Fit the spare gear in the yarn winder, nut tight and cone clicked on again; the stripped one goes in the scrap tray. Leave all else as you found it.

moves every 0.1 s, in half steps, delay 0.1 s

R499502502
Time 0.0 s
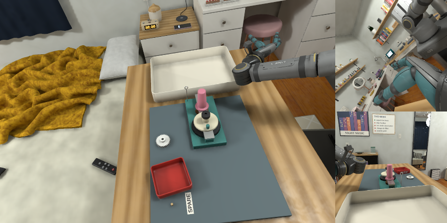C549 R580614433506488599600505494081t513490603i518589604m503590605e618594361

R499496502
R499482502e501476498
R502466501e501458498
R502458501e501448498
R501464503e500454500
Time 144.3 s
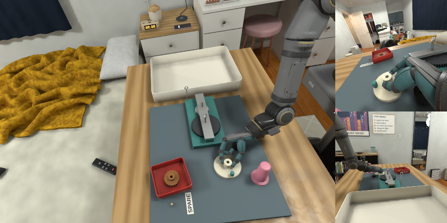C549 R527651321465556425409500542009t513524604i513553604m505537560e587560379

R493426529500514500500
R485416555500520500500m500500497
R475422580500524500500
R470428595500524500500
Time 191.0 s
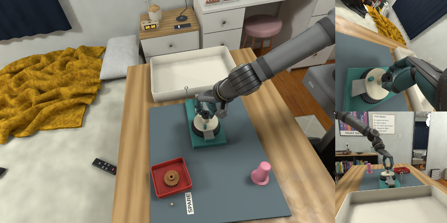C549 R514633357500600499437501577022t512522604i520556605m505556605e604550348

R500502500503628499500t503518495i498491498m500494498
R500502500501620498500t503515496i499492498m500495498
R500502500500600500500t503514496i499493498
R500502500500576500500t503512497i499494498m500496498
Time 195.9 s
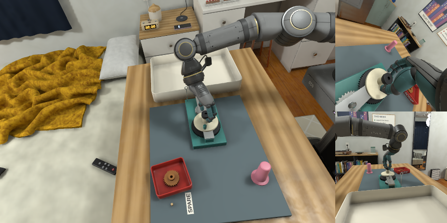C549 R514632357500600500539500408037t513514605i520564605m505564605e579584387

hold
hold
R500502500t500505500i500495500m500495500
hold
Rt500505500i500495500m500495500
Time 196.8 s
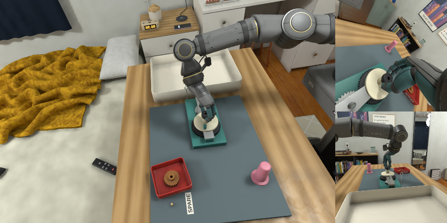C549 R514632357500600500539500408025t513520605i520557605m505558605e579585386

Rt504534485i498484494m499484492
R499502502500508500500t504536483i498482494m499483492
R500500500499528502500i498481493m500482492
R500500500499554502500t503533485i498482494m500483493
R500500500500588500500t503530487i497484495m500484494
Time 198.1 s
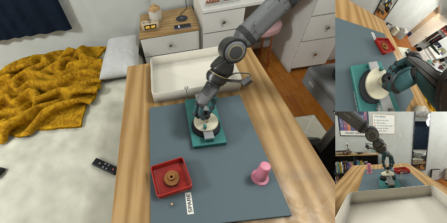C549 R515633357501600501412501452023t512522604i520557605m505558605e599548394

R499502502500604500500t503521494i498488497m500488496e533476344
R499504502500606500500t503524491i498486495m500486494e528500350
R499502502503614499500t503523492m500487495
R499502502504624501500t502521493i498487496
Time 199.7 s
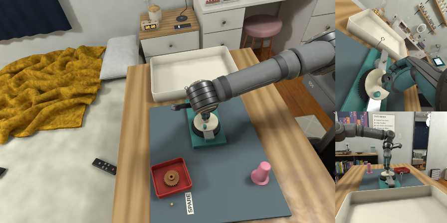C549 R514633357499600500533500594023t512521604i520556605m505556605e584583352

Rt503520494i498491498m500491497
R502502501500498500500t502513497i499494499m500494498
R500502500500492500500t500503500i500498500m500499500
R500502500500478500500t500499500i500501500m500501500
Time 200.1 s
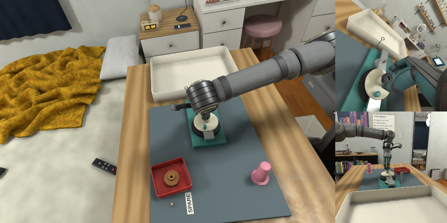C549 R514633357500600500532500595023t513521604i520556605m505556605e584583352

R499502502500452500500t500498500m500502500
R500502500500426500500t500498500i500502500m500502500
R502502501500404500500t500498500i500502500m500502500
R503500502500386500500t500495500i500506500m500505500
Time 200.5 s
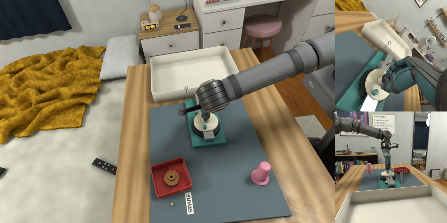C549 R514633357500600500503500600028t513518605i520558606m505559605e590572347

R503502502500376500500
R503502502500370500500t500497500
R502504501500368500500
R502504501500368500500
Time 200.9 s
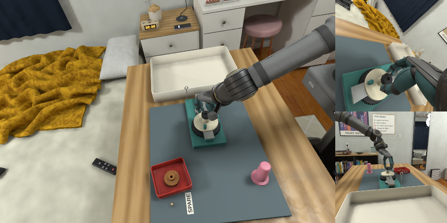C549 R514632357500600500436500577036t513515605i520563606m505564605e602554346

R502506501500374500500
R502504501500384500500
R499502502499394502500
R498500503497398501500e480490651
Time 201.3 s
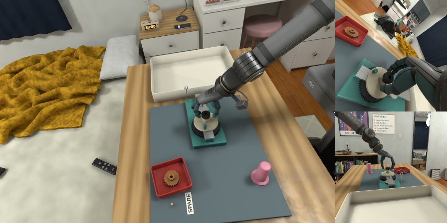C549 R515634357501600501401501514037t513514605i520564606m505564605e605543360

R496498502497400501500
R496498502497396501500e475536659
R494496501496386499500
R494494501494376501500
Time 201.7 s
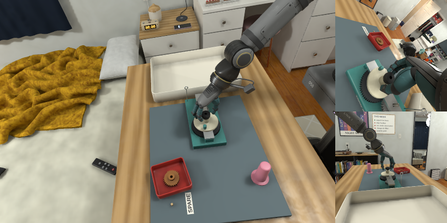C549 R515634357501600503411502455037t513514605i520564606m505564605e600544385

R495492504493372500500
R496496507493376500500
R497500508496388499500
R498504506497410498500
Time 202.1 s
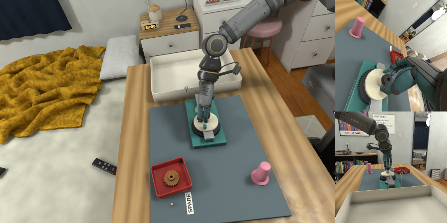C549 R514632357500600501465501406037t513514605i520564606m505564605e593560404

R501504503498444499500
hold
hold
hold
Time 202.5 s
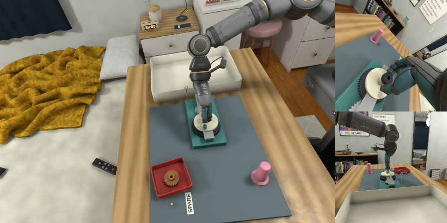C549 R514633357500600500497500400037t513514605i520564606m505564605e586571402

R500502500500500500500
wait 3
Rt500503500i500498500m500498500
Rt500507500i500494500m500495500
Rm500495500
Rt500506500i500494500m500495500
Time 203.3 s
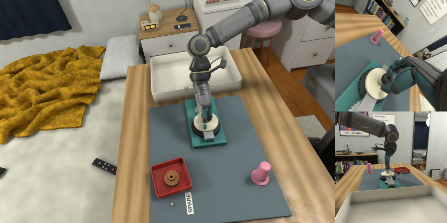C549 R514633357500600500497500400030t513518605i520560606m505561605e586571402

Rt500500499i500494500m500495500
Rt500504499i500497499m500498499
Rt502522493i498489497m500490496
Rt504538483i497482493m499484492
Rt506543477i497478491m499480490
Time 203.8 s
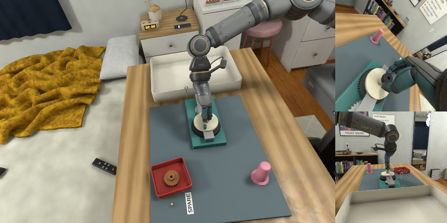C549 R514633357500600500497500400023t513521604i520557605m505557605e586571402

R500500500500516500500
R500500500500536500500i497477490m500479490
R498500499500566500500t503538480i496479492m501481491
R498500499500592500500t502535482i496482493m501483492
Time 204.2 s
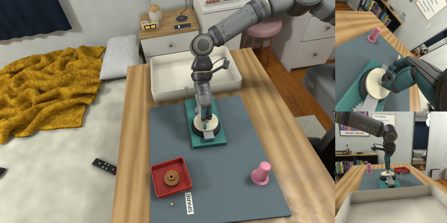C549 R515633357500600500485500401020t514523604i522555605m503556605e588569403

R498500499500610500500t502531486i495485495m500485494
R500502500500616500500t502528489i496488496m498487495
R500504500500618500500t502524492i496490497m500489496
R499506502502618501500t501521493i498490497m501490497
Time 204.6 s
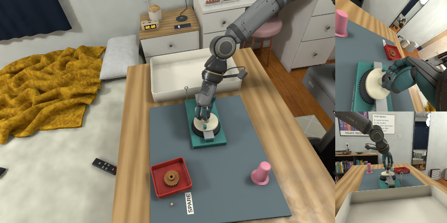C549 R515633357501600500430501429021t513522604i521555605m504557605e596555402

R501504503502612501500t501518494i498492497m501492497
R499502504500606500500t502520494i498491498m500491497e535456340
R499504504500604500500t504524492i497488497m500488496e532482345
R499504504500610500500t505530487i497483494m499483493
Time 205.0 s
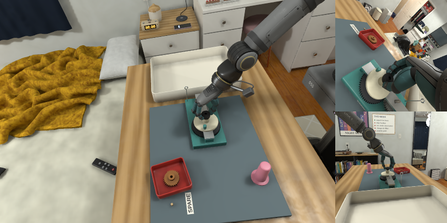C549 R515633357501600500401501486022t512522604i521557605m505558605e602542378

R499502504503612502500t505531486
R498500503503608502500t504530487e514538382
R499500504504600501500
R499500504504596501500t503528489i496485495m500485495
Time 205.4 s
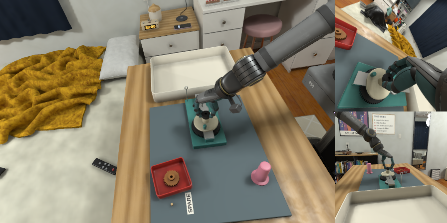C549 R514633357500600498412501548021t513523604i521556605m505557605e605545354

R499502504503594499500t502521493i497489497m500489497
R501502503503594499500t503523492m500489496
R502502504501580498500i498488496m499488495
R504502505501552498500t507524492
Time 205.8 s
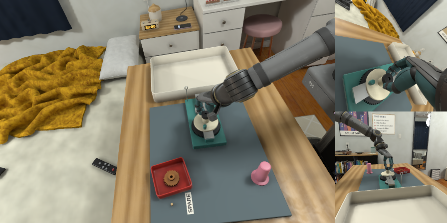C549 R514633357500600500450500587022t509522604i521555605m506558606e602555344

Rt509521493i497490497
hold
R505502503500504500500
Rt510522493
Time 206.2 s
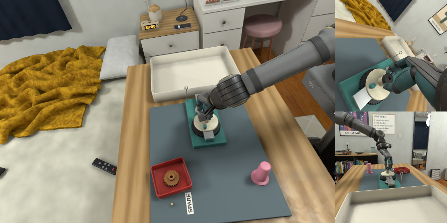C549 R514633357500600500464500593021t509522604i521555605m505558605e599560343

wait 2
Rt506513497i498494498m500493498
Rt500501500i500499500m500499500
Rt500499500i500501500m500501500
Rt500499500i500502500m500502500
Rt501499500i500502500m500502500
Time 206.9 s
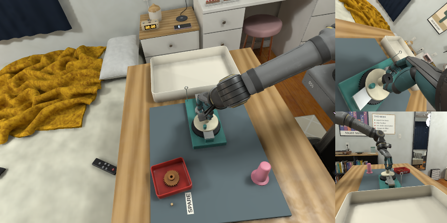C549 R514633357499600500465500594024t508520604i521556606m505558606e599560343

R501502503t500498500i499502500m500503500
Rt502492500i499508500m500507500
Rt503487500i499515499m500512500
Rt503490500i499512500m500509500
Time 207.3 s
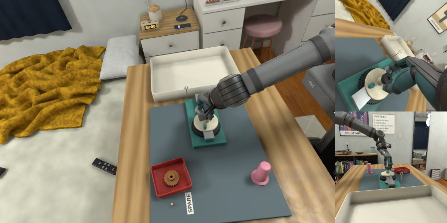C549 R514633357500600500466500594031t509518604i521560606m505562606e599560343

Rt502494500i500506500
Rt502498500
hold
R500496500
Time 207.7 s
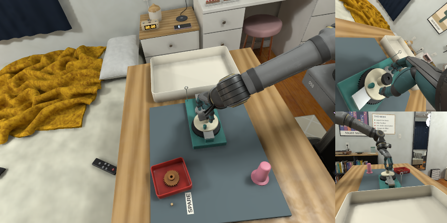C549 R514633357500600500466500594050t512508604i520571606m505571606e599560343

R500482500
R499468502
R501458503
R501462503500490500500
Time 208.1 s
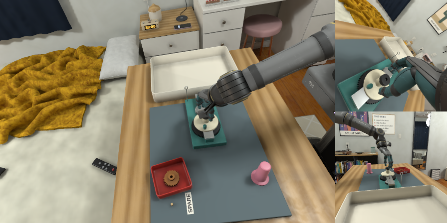C549 R514629357500600500465500594051t513508604i520571606m505571606e600559343

R501476503500472500500
R501490503500444500500
R499500502500414500500
R500502500500392500500
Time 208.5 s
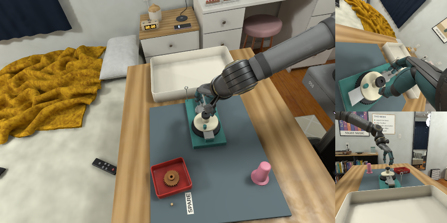C549 R514625357500600500447500585051t513508604i520571606m505571606e603553345

R502502501500382500500
R502502501500386500500
R502502501500400500500
R499500502499424502500
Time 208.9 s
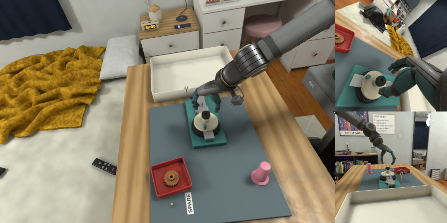C549 R515625357501600500406501534051t513508604i520571606m505571606e608543355

R499498502499456502500
hold
hold
hold
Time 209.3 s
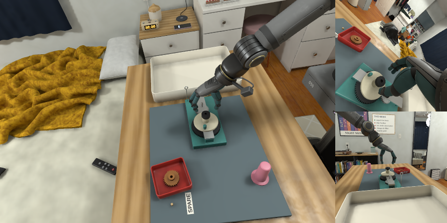C549 R514625357500600500400500508051t513508604i520571606m505571606e608539366

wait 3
R499504502
hold
hold
R500504500
hold
hold
R500502500
R502504487494500501500
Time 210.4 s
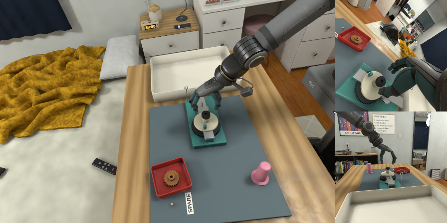C549 R514625357500600500400500508051t513508604i520571606m505571606e608539366

R510512453482500505500
R523520402463502509500
R543526350443506512500
R563524321425516515500
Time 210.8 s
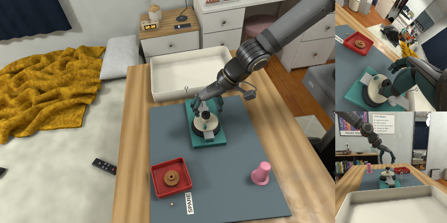C549 R516626350498600491400498509051t513508604i520571606m505571606e608539365

R585518316415526515500e531490472
R603514340415538515500e535488473
R612510385422548515500e536488476
R613512436437556515500e537488477
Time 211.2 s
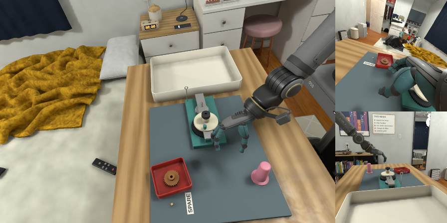C549 R528629317485585449403497523051t513508604i520571606m505571606e612538360

R608510483452556514500e537490481
R595510516468552512500
R576508534481542511500
R551506532491530510500
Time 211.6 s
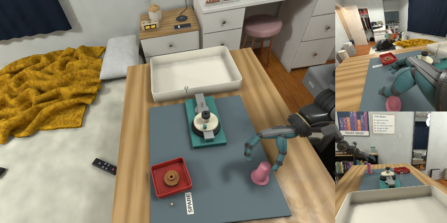C549 R546630310459563434415501553051t513508604i520571606m505571606e618537356

R526504522
hold
R501504506500502500500
R499502502
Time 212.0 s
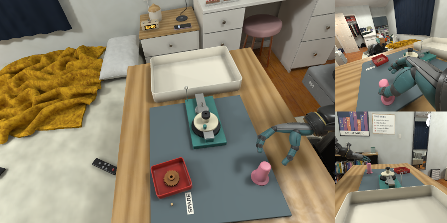C549 R553630314448558437423500564051t513508604i520571606m505571606e620536355

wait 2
Rt500499500i499501500m500498499
Rt500495501i498507501m499486494
Rt500488500i495513500m499474481
Rt500484499i494516498m500471467
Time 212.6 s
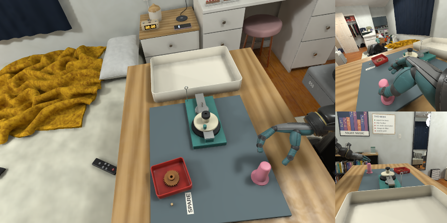C549 R553630314448558437423500564051t513506605i519573606m505567604e620536355

Rt500487498m500479467
Ri497506498
hold
Rm500499494
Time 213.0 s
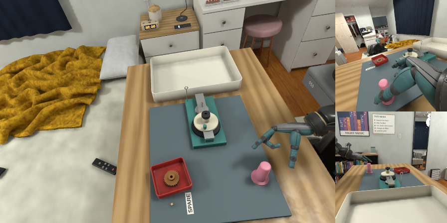C549 R553630314448558437423500564059t513491604i514588604m505537569e620536355

Rt500499500
hold
hold
hold
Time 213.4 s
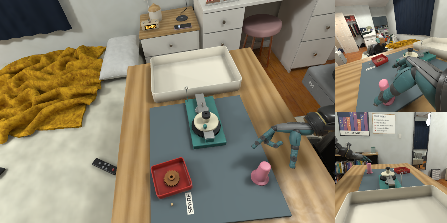C549 R553630314448558437423500564061t513489603i513589604m505536563e620536355

R492524497t500505501i499490501
R487544491t500511501i499484501
R483560489t500511501i500485501
R483560486t500513500i500494500
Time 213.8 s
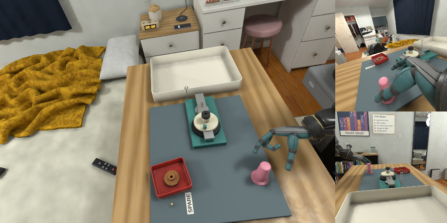C549 R552634313448558437423500564048t513496604i512577605m505536563e617538353

R486556488t500503500i500498500
R488550489t500512500i501486499m501500498
R493536493t500502500i500497500m501500500
Rt500508500i500492500m500500499
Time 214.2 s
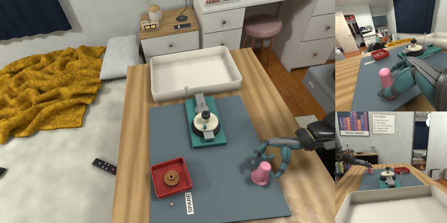C549 R549643311448558437423500564033t513507605i513567605m505536562e611546347

Rt500500499i500505501m500500501
Rt500500499i500504500
Rt500498500
hold
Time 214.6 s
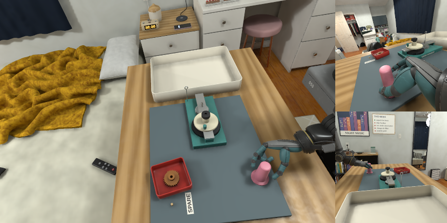C549 R549644310448558437423500564032t513509604i513569605m505536563e609547345

hold
Rt500506500i500495500
hold
Ri500495500
Rt500504500i500495500
Rt500504500i500495500
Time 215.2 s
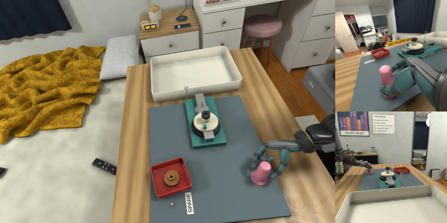C549 R549644310448558437423500564026t513513604i513566605m505536563e609547345

R499504502i500495500
Rt500504500i500495500
Rt500504500i500495500
Rt500504500i500495500
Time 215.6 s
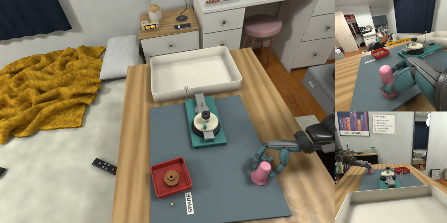C549 R549644310448558437423500564019t513517604i513560605m505536563e609547345

Rt500504500i500501500
Ri500496499m500500499
Rt500508498i501490497m500500498
Rt501513497i502484496m500500497
